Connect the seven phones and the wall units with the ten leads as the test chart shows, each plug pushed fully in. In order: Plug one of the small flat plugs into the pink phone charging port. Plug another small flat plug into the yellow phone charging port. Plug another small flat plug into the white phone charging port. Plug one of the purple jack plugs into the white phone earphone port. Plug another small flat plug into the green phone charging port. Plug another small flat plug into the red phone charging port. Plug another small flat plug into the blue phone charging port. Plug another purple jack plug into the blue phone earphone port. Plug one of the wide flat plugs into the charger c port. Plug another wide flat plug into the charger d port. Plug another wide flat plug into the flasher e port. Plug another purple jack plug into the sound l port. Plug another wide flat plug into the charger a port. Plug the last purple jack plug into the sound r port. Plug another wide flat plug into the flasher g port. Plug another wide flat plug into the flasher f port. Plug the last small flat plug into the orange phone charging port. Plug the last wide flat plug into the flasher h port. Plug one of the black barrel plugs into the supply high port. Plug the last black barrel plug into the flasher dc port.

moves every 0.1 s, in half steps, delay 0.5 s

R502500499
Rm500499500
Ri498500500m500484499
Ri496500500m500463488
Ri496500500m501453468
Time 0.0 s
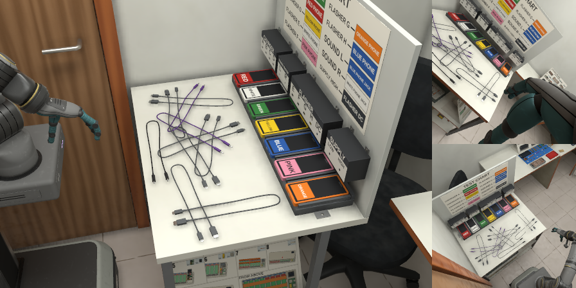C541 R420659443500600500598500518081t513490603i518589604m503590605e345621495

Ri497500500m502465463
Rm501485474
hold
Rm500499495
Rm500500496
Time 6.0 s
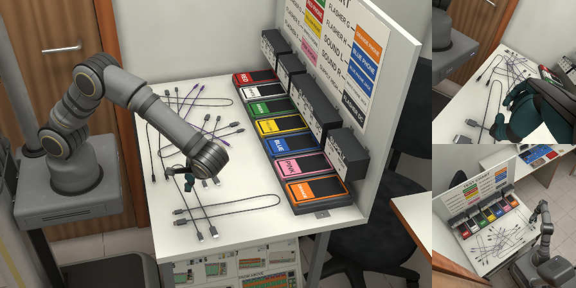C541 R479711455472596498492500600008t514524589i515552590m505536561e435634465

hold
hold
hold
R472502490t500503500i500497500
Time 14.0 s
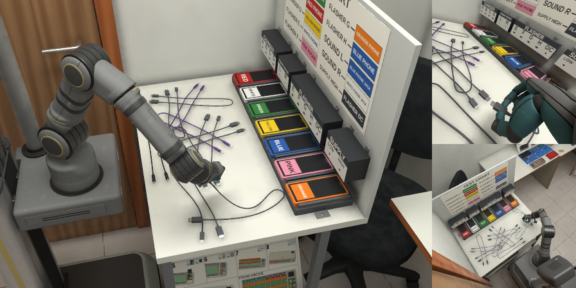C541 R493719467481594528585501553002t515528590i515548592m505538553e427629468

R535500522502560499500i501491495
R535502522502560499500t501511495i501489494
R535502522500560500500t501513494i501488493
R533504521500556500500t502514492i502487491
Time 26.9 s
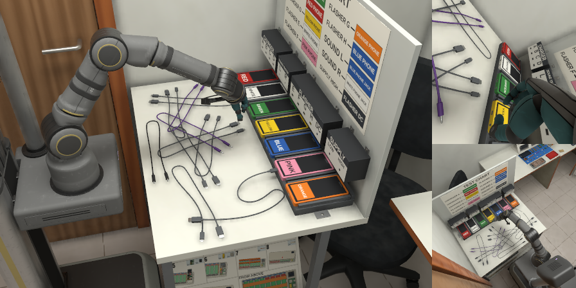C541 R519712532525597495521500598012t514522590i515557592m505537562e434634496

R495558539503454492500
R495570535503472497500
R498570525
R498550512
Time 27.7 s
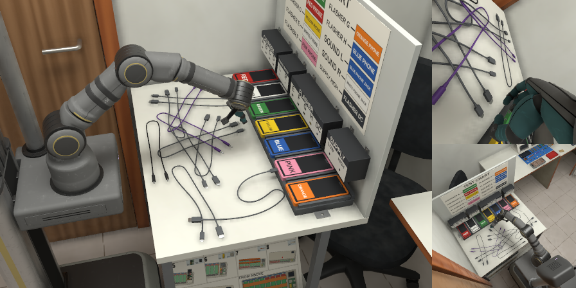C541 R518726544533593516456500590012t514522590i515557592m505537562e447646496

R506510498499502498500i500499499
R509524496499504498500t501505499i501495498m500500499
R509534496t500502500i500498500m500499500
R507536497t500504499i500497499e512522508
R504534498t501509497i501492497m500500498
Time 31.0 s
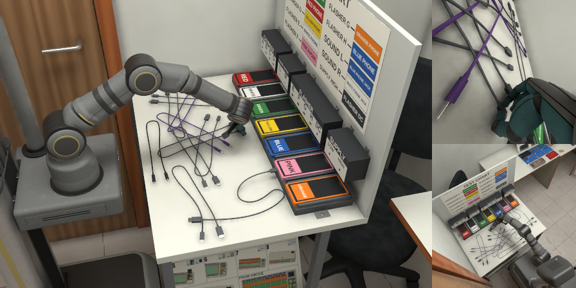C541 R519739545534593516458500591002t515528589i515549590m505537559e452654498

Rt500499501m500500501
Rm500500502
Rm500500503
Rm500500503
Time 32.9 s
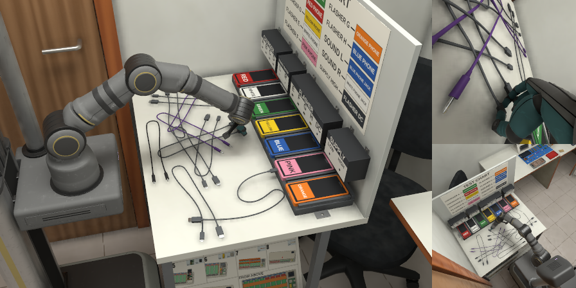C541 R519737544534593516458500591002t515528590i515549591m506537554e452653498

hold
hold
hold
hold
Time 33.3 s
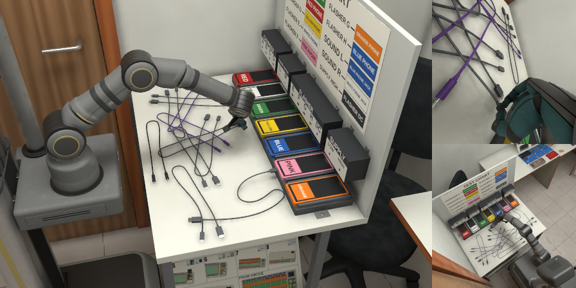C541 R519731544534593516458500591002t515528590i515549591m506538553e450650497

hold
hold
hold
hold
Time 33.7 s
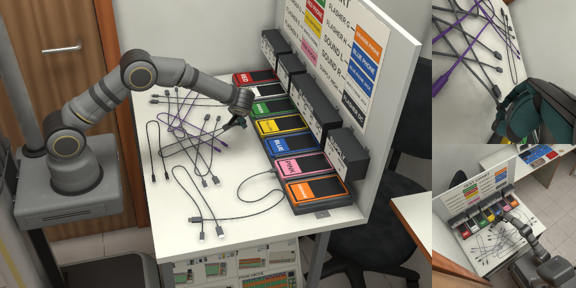C541 R519730544534593516458500591002t515528590i515549591m506538553e450650497

R496490486502508504500
R494482472504518505500
R509488459506528508500
R529500457506532508500
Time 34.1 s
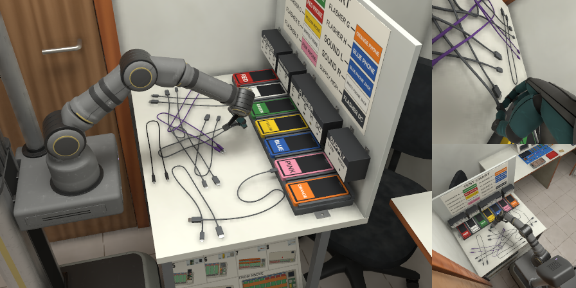C541 R519731544534593516458500591002t515528590i515549591m506538553e450650497

R541514469505524507500
R542518486503514503500
R527516497
hold
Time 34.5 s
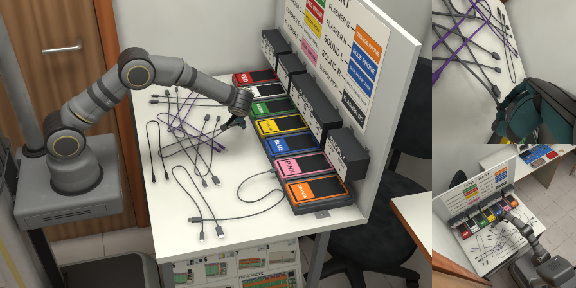C541 R519729541533593515463498593002t515528590i515549591m506538553e449648496

hold
hold
hold
hold
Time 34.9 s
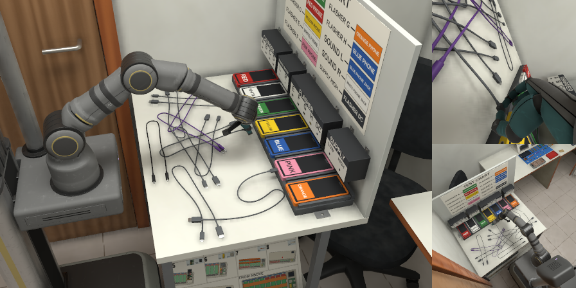C541 R525731537532594513476494597002t515528590i515549591m506538553e451650494

hold
hold
hold
R507498501501498502500
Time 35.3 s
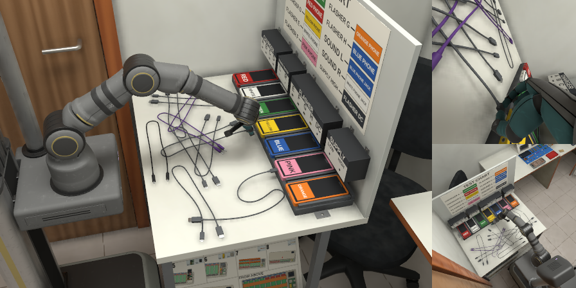C541 R526732537532594513477494597002t515528590i515549591m506538553e452651494

R513498501502496504500
R515498500502496504500
R513500501
R510498502
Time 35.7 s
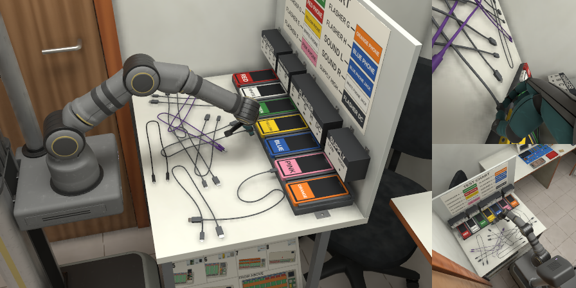C541 R526732537532594513477494597002t515528590i515549591m506538553e452651494

R507500501
R507500501493500499500
R507500501485500496500
R505500502481500495500t500508496i502492496
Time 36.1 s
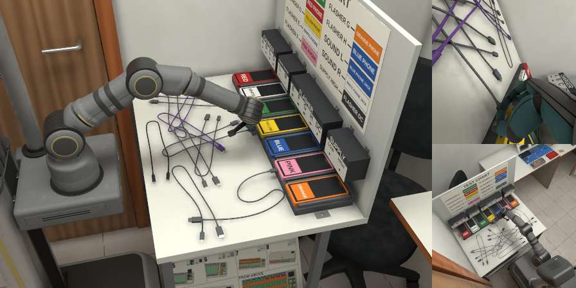C541 R528732537530594514475494597002t515528590i515549591m506538553e453654494

R503500501482500495500t500510495i502490495
R504500498496500500500t500512494i502489494
R504500498510500502500t500513493i502488493
R506500498524500505500t500515492i502486492
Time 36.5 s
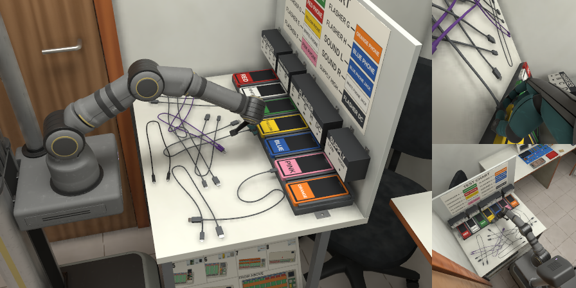C541 R529732537530595512474495597002t515528590i515549591m506538553e454655495

R505500496529500507500t501516491i503486491
R505500496529500507500e515518478
R504502498524500505500
R504502498509502501500
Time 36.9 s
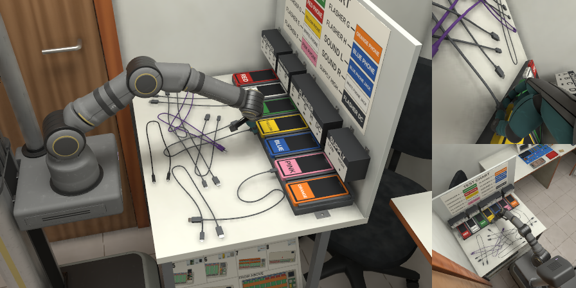C541 R529732538531595507474501597002t516528590i515549591m506538553e454655497

R504500500495502498500
R504500500486500497500
R504500500483500496500
hold
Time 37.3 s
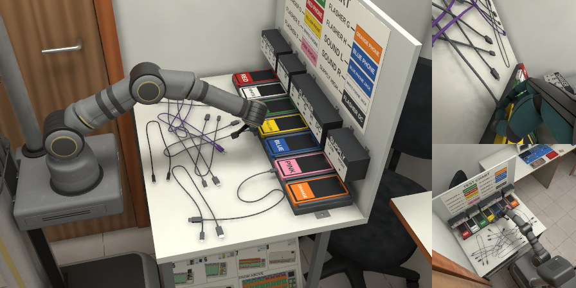C541 R529732538528593522474485596002t516529590i516549591m506538553e456657493

hold
hold
hold
hold
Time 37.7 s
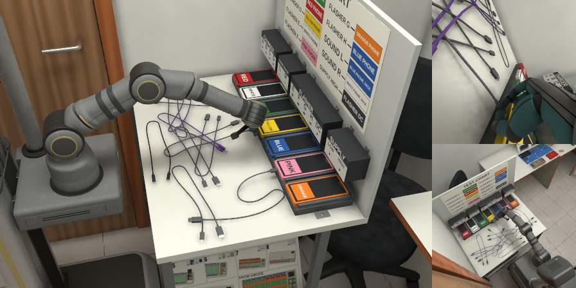C541 R529732538529594519475489596002t516529590i516549591m506538553e455657493

R506500498t501519488i504482487
Rt501520487i504481486
R507500497t501521486i504480485
R509500496
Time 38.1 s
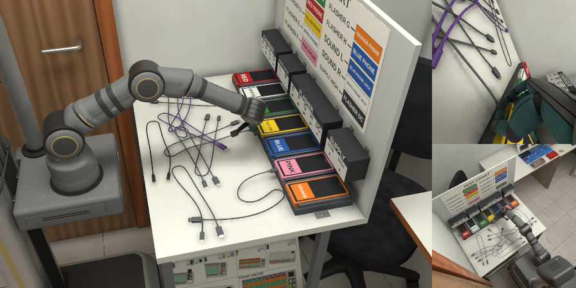C541 R529732538530594515475493596002t516529590i516549591m506538553e455656495

R512502497
R514502496
R514502496
R516500497
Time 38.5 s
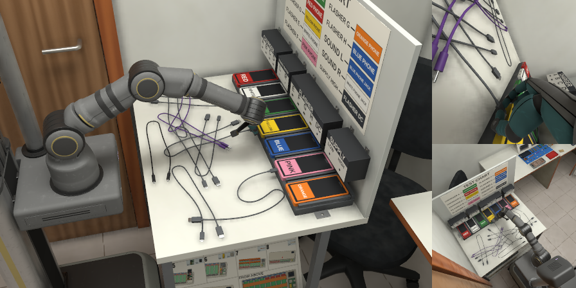C541 R529732538530594515475493596002t516529590i515549591m506538553e455656495

hold
hold
hold
hold
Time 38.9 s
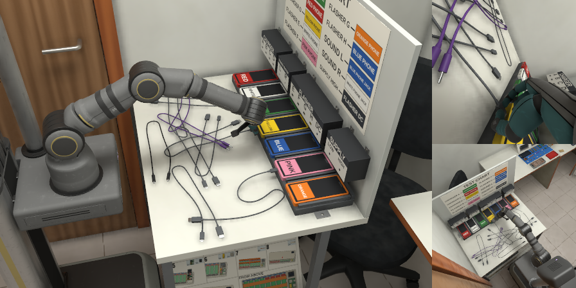C541 R530732538530594515474493596002t516529590i516549591m506538553e455657495

hold
hold
R504500498
R503500501
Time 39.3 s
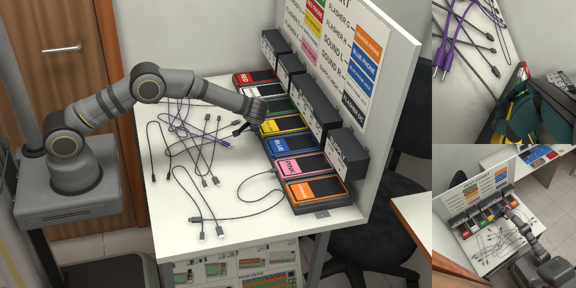C541 R531732538530594515474493596002t517529590i516549591m506538553e455658495

hold
R504500500
hold
hold
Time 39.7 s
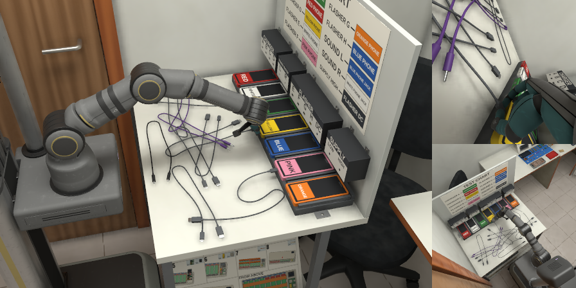C541 R531732538530594515474493596002t516529590i516549591m506538553e456658495

hold
hold
Rt500516491i503483489
R502498499t500506497i501494497
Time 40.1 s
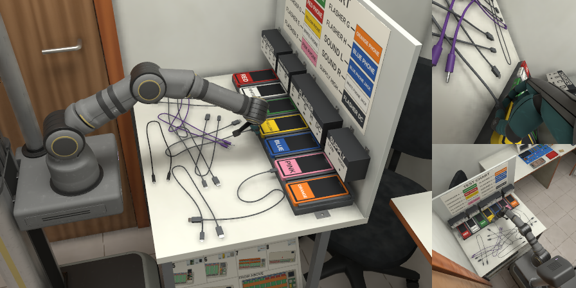C541 R531732538530594515475493596002t516529590i516549591m506538553e455658495

Rt500499500i500501500
hold
R494500496t500498500i500502500
R485502496t500497500i500502500
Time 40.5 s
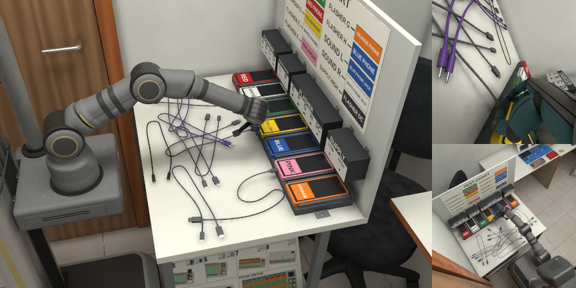C541 R531732538530594515475493596002t516529590i516549591m506538553e455658495

R473502494t500495500i500504500
R469500494
R476482495t499498500i499502500m500499504
R485464496i499501500m500498506
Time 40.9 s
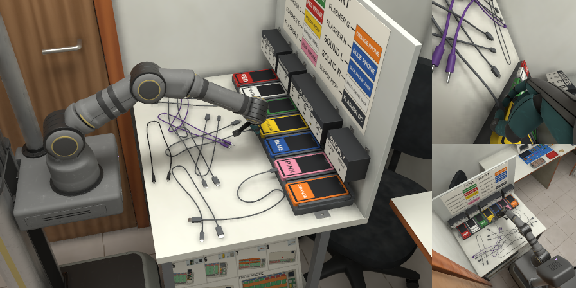C541 R531732538530594515475493596004t516528590i516551592m506538553e455657495

R495450498t498500500m500499506
R497446497m500500505
R499462498m500501504
R499480498
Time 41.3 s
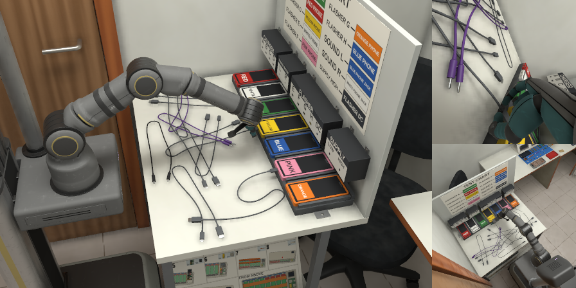C541 R527732537530594515475493597010t516524590i516554592m506538553e454654494

hold
hold
R500498500
hold
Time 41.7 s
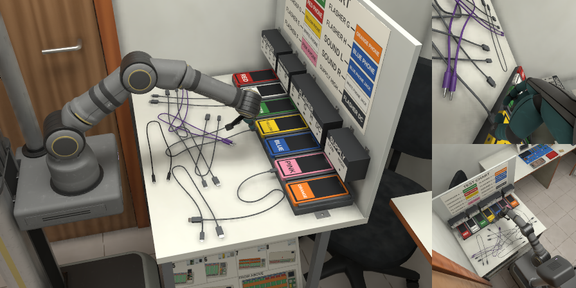C541 R525724537530594515475493597009t515524590i515555592m506536560e451649494

hold
hold
hold
R499502498
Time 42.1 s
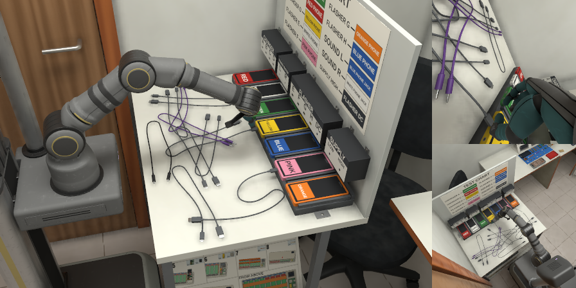C541 R525722537530594515475493596010t514524590i515555592m506537562e450648494

R499518498
R501534497498500501500
R501542497
R502542499
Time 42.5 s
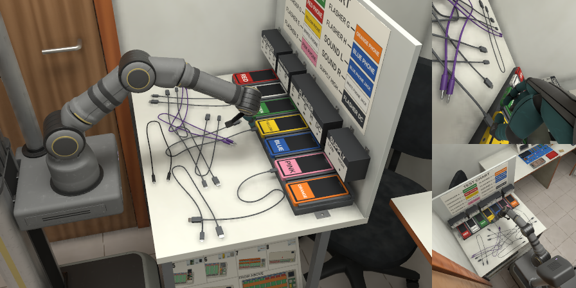C541 R525722537530594515475493596010t514524590i515555592m506537562e450648494

R500534500
R500526500
R499516498
hold
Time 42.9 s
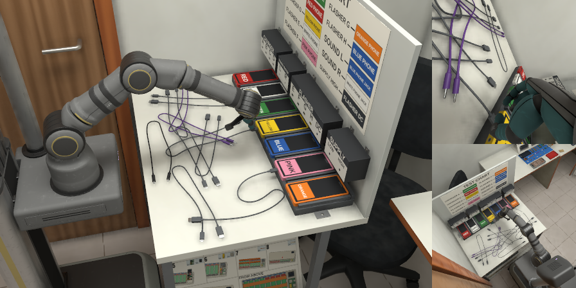C541 R525727536530594514475493597010t514524590i515555592m506537562e451650494

hold
hold
hold
Rt500504500i500496500
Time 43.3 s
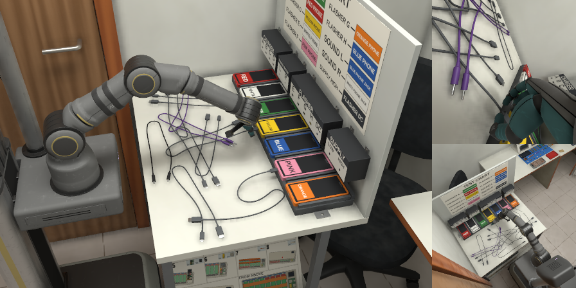C541 R525732537530594514475493597010t514524590i515555592m506537562e452652494

Ri500495500
Rt500504500i500495500
Ri501495500
Rt500502500
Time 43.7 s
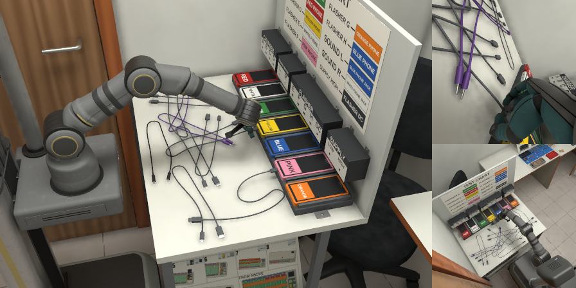C541 R525733536530594514475493597010t514524590i515555592m506537562e453652494

hold
Rt500503500i500499500
Rt500503500
Rt500501499i500497499
